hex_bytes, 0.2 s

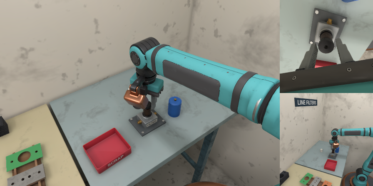R 8 564 558, 0 100 0, 89 0 -46, 43. Camera 674, -2 67 74, 100 3 0

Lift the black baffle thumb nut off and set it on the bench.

8038007F8801809CFA9B5
